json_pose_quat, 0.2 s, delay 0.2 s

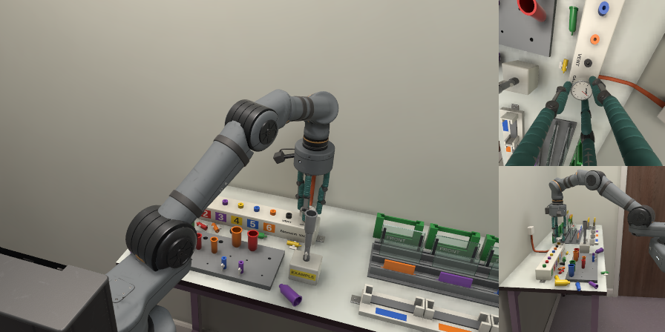R 644 -232 910, 0 0 -100, 54 84 0, 44. Base. Camera -390 -394 1641, 82 27 -50, 32 -95 2
{"arm": {"position": [0.644, -0.232, 0.910], "rotation": [0.001, 0.282, 0.959, 0.001], "gripper": 0.044}, "base": [0.000, 0.000, 0.000]}

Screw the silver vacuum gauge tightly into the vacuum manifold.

{"arm": {"position": [0.644, -0.232, 0.911], "rotation": [-0.001, 0.663, 0.748, 0.003], "gripper": 0.033}}
